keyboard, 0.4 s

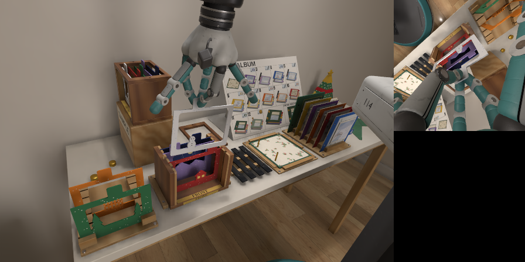R 17 195 444, -11 99 6, -46 -10 88, 3, tips 0 -3 145, 113 -37 129, 7 10 147, -7 11 147, -113 -37 129. Camera 486, 3 52 85, 100 -5 0

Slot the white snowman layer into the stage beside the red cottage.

> d1 f10 w1 x3
